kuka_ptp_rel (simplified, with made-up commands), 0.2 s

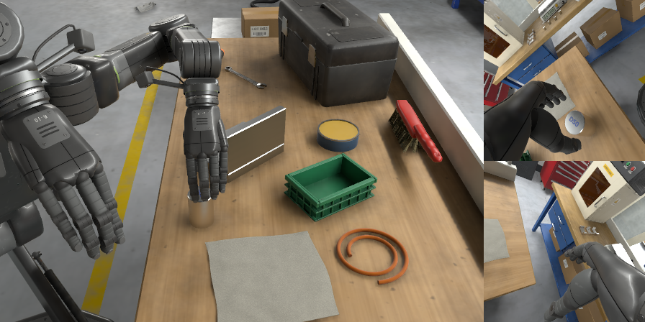R joints 136 14 -83 100 -90 97 -94, 436 30 1099, 0 0 -100, 100 0 0, 96, tips 15 -12 123, 21 106 124, 4 106 125, -13 107 122, -28 104 102. L joints 104 106 -76 138 108 -66 -8, 313 316 924, 0 0 -100, -74 67 0, 76, tips 15 -1 125, 21 -92 126, 4 -92 125, -12 -92 122, -27 -94 107. Torso joints 176. Camera 886 -175 1503, -56 59 -58, 73 68 0

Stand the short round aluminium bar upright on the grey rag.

L: PTP_REL {A1 1.53, A2 0.84, A3 -4.91, A4 1.00, A5 -2.52, A6 2.01, A7 -0.56}
L: GRIP(75.9)
